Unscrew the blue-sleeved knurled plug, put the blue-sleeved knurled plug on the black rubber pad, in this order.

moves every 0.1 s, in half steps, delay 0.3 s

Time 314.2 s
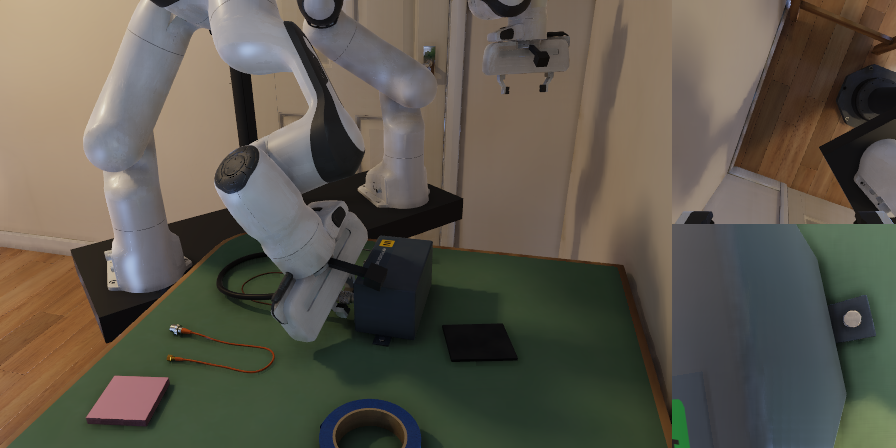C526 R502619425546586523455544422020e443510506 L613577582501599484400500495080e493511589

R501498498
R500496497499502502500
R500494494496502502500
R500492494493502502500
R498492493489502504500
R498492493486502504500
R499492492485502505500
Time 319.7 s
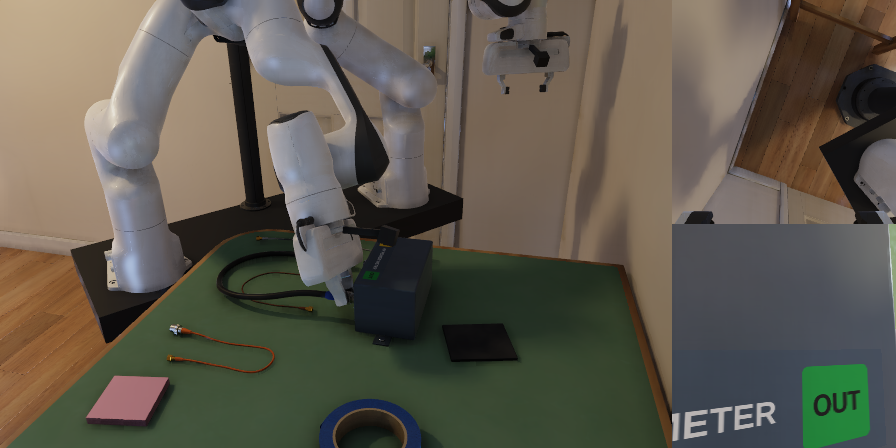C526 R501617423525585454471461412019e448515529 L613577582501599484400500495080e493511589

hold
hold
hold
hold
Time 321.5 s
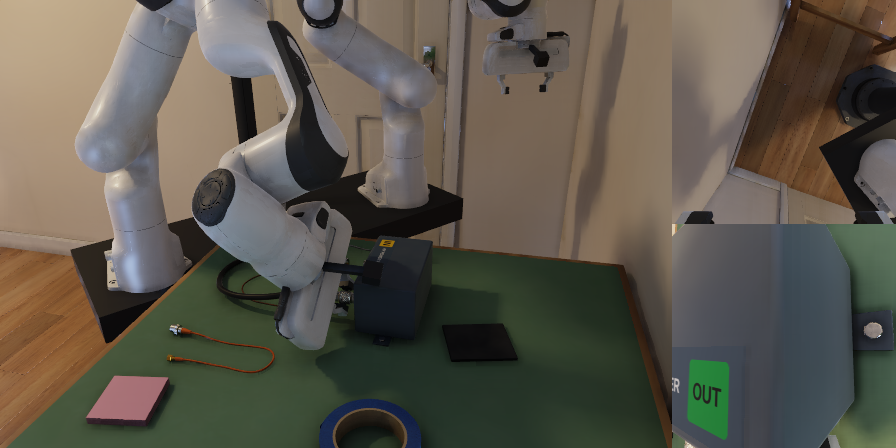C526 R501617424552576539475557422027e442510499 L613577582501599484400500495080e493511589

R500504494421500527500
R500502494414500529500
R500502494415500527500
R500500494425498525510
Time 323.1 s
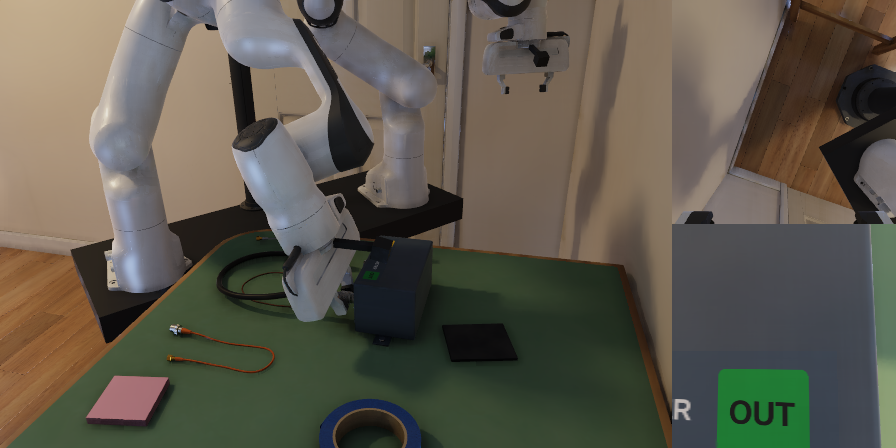C526 R501618424541591506469520407027e442508514 L613577583501599484400500495080e493511589

R500498500508500497500e496500486
R498500499474500509500
R498500499446500517500
R498502496431500522500
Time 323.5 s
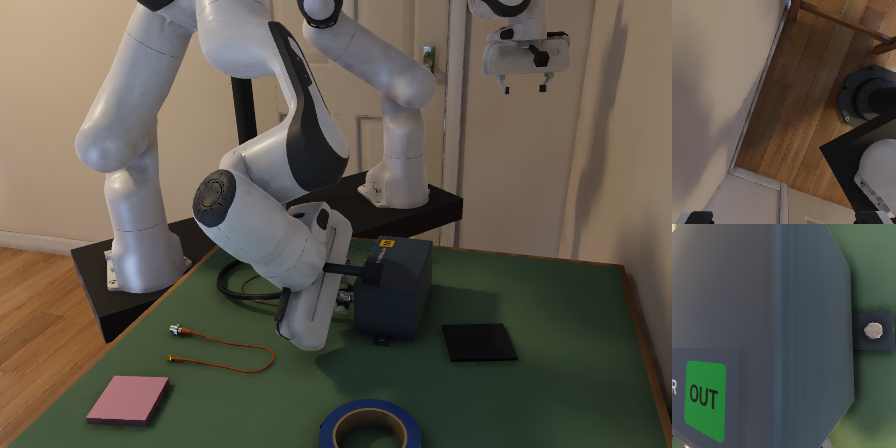C526 R501617424551576539475557422019e443510499 L613577582501599484400500495080e493511589

R498502496422500525500e506500585
R500500494417500529500e525522590
R500498494418498527500
R498498496425498525510
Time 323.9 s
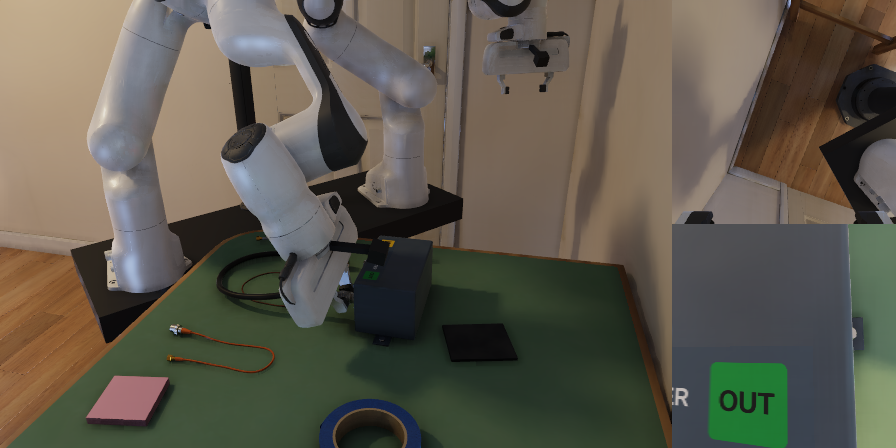C526 R501617424540592502469515406019e441507510 L613577583501599484400500495080e493511589

R498498496440500520508
R500498497461500514500 L500500500
R500500500495498503500
R500502503526498491500
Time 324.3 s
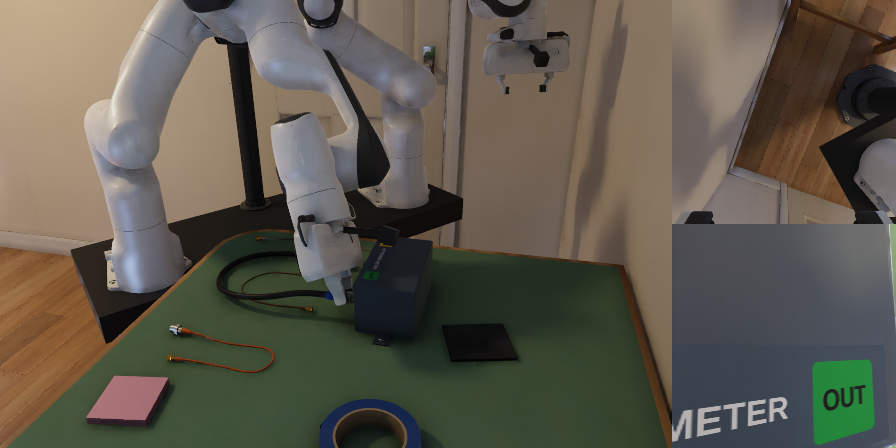C526 R500617423523582448472454416019e448516530 L613577583501599484400500495080e493511589

R500502500553500482500
R500502503569500478500
R500500506580500474500
R500500506587500473500
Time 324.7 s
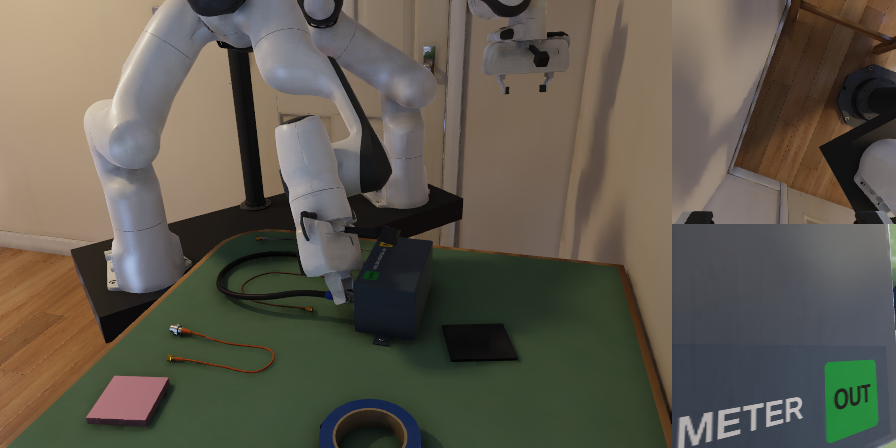C526 R500617423524584451472458414027e450518532 L613577582501599484400500495080e493511589

R500496506585498473500e479484402
R500492506575500475473e494504410
R500492503560500480500e505516430
R500496503542500486500
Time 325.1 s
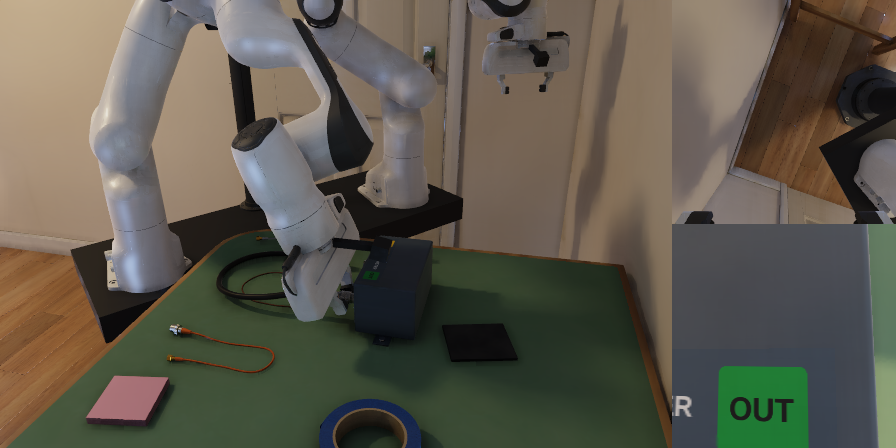C526 R501618424541591507469521407027e442508514 L613577583501599484400500495080e493511589

R500500500507500495500
R500502500473500506500
R501504498447498518500
R500506497432498523500
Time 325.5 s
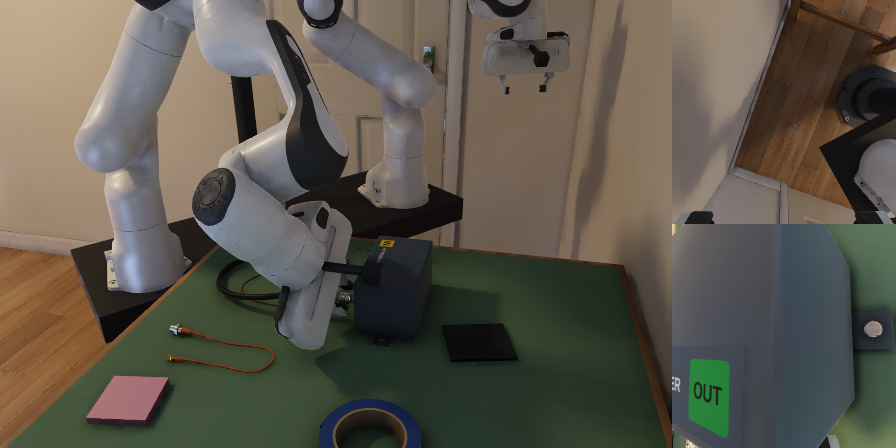C526 R501616424551577539474557422027e442510499 L613577582501599484400500495080e493511589

R501506496421500527500e506500585
R500504494414500529500
R500502494418500527500
R500502494427500526510
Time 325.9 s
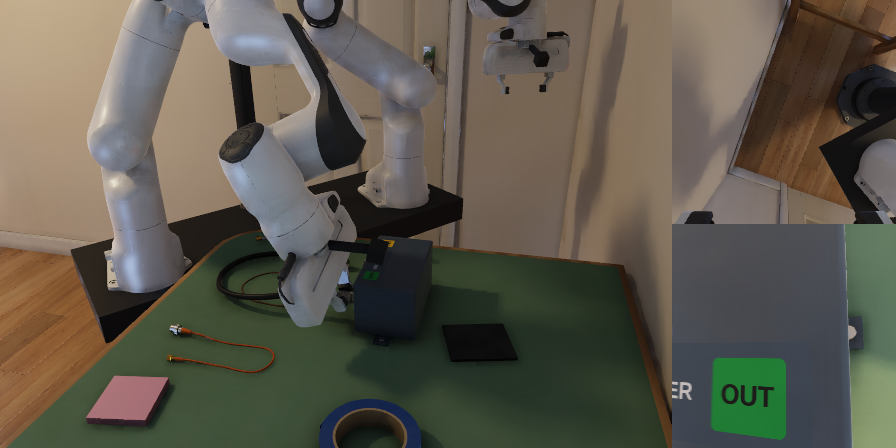C526 R500617424540591502470516406019e440507510 L613577583501599484400500495080e493511589

R500500494442498521508
R501500496458498514500
R501500496478500507500
R500502500
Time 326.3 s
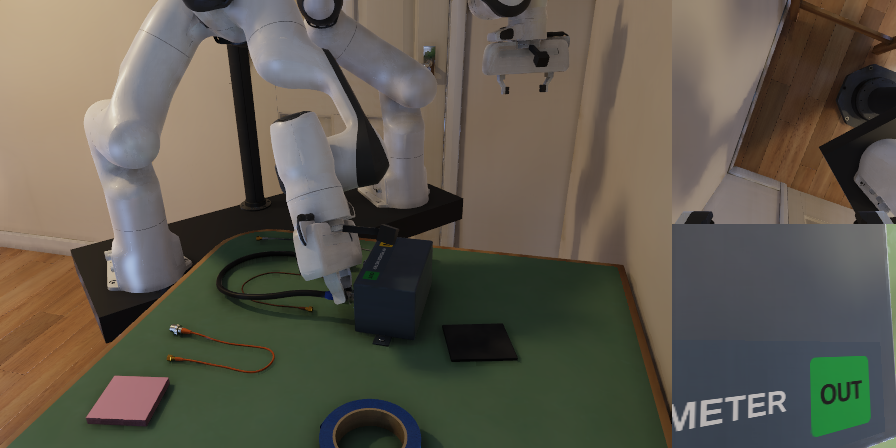C526 R500616423522582448472454416019e448516530 L613577582501599484400500495080e493511589

hold
hold
hold
hold
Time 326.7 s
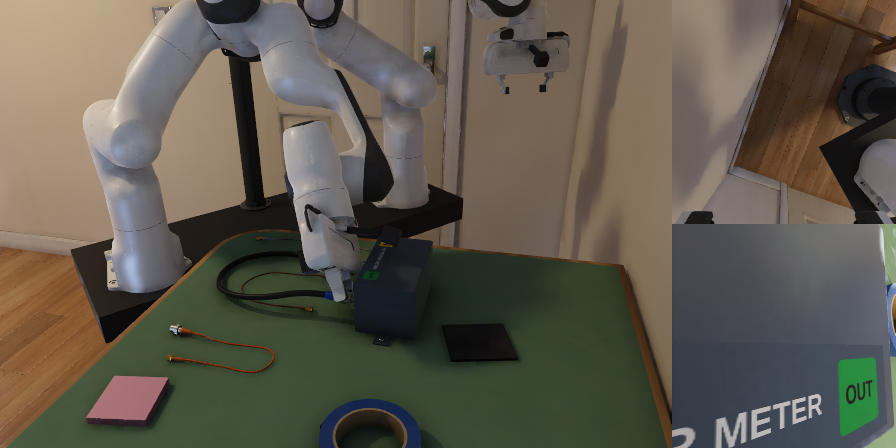C526 R500616422519575437475442423027e453523536 L613577583501599484400500495080e493511589

R502502501515500495500 L500500500
R502502501533500489500
R498500499554500483500e457436439
R500502506569500478500e446430419
R499502504580500474500
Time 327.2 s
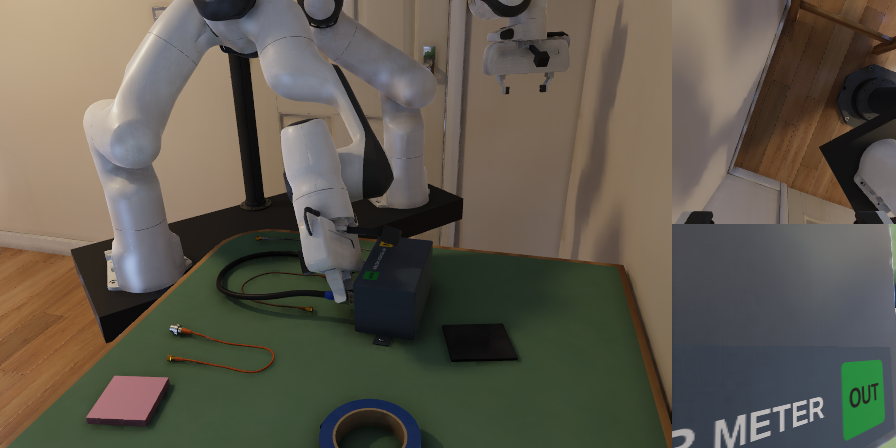C526 R500617423521580443473449418027e452521534 L613577583501599484400500495080e493511589

R502498507586500471500
R502494504583500471500
R499492504575498475473
R500494503561500479500
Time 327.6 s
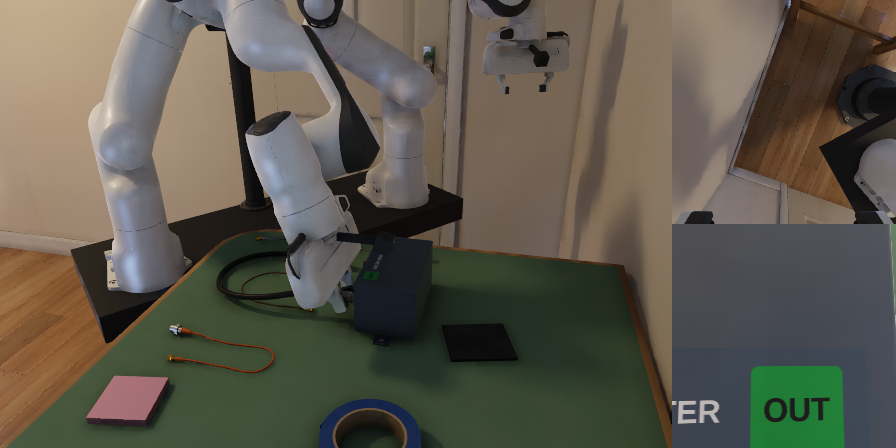C526 R501618424536593492469503405027e443509518 L613577583501599484400500495080e493511589

R499496502542500486500
R500500500507500498500
R500502500475500507500e489486528
R498502499447500515500e484478555
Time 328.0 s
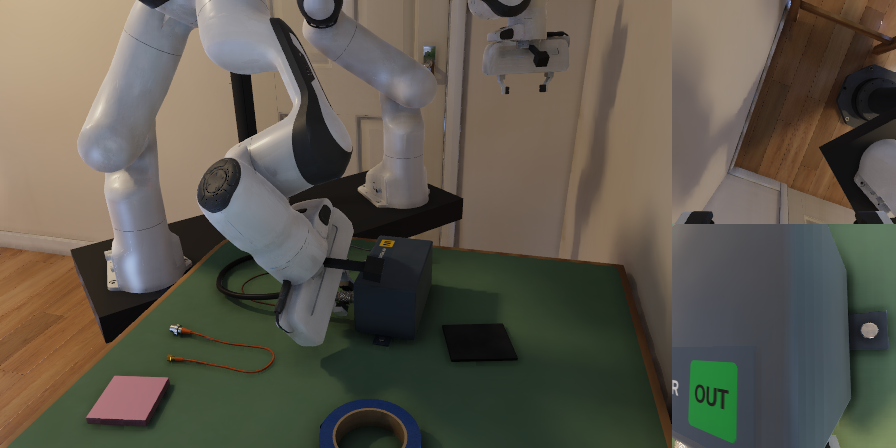C526 R501617424551578536474554420024e442509501 L613577582501599484400500495080e493511589

R498504496431500522500e490482576
R498504496420500528500e508502586
R500502494416500530500
R500500494418498527500
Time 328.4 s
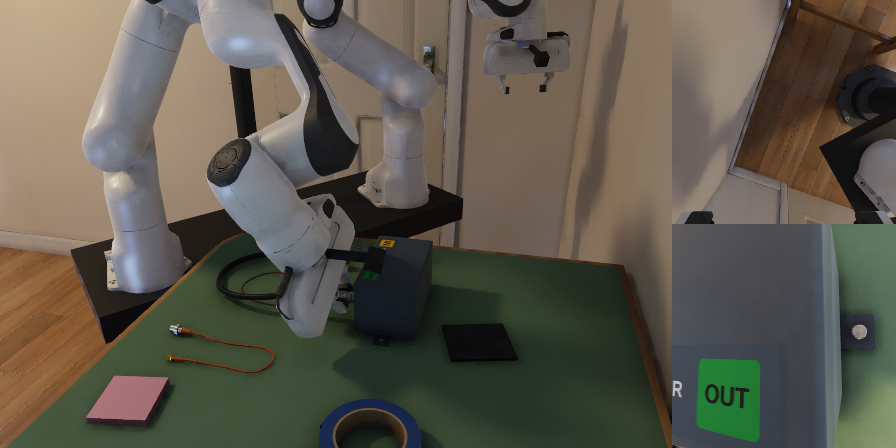C526 R500617424545588516471531410019e440507505 L613577582501599484400500495080e493511589

R500500494427498524510
R498498496440498520508
R500498497460500516500
R500500500495500503500
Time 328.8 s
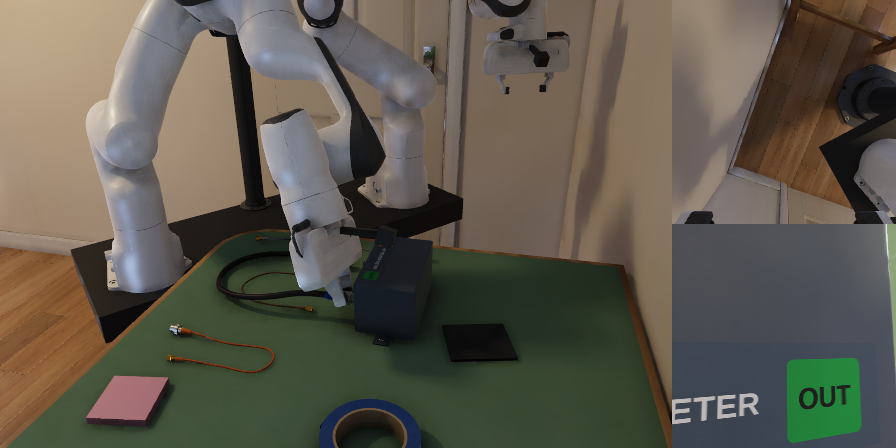C526 R500617423526587458471466411019e445512525 L613577582501599484400500495080e493511589

R500502500526498491500
R498502499553500482500
R500502506569500478500e446432422 L500500500
R500500506580500474500
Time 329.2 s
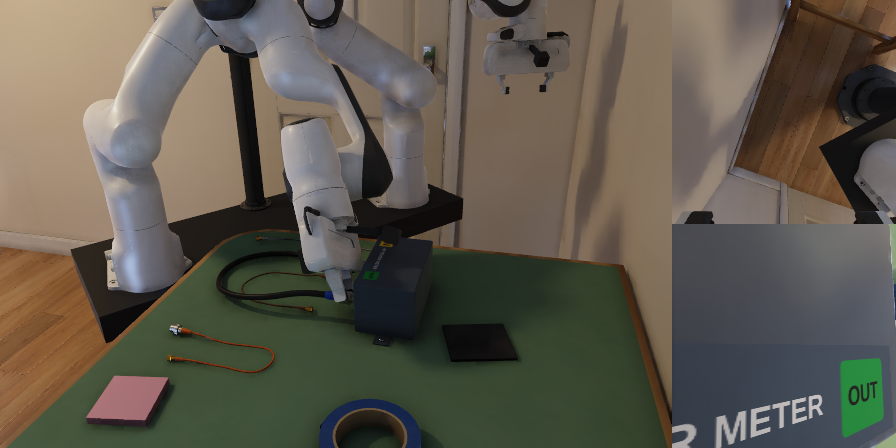C526 R500616423521580443473449418027e452521535 L613577583501599484400500495080e493511589

R500498503586500471500
R502496507583498471500
R500494506575498475473
R500494503560500480500
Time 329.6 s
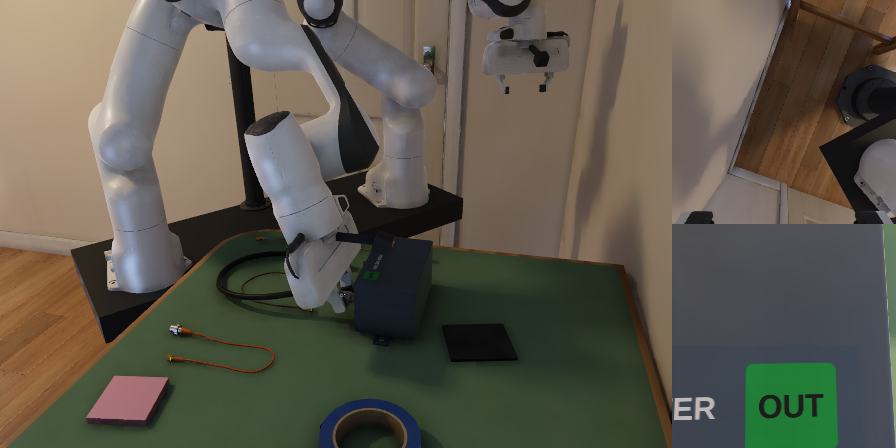C526 R500617423536593491469503405027e442508518 L613577582501599484400500495080e493511589

R500496503542500486500
R500498500508500497500
R500502497474500509500e489486525
R500502497449500516500
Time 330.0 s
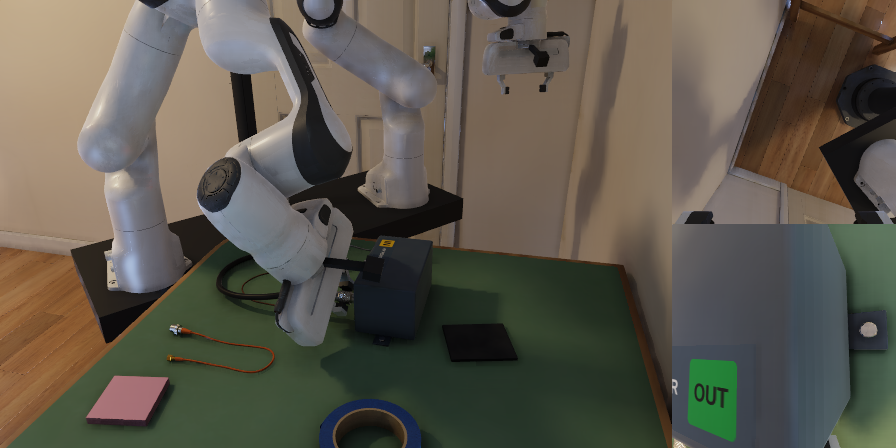C526 R501617424551578536474554420027e441509501 L613577582501599484400500495080e493511589

R500504497431500522500
R500504494420500526500
R500502494415498527500
R500500494418498527500e545544589
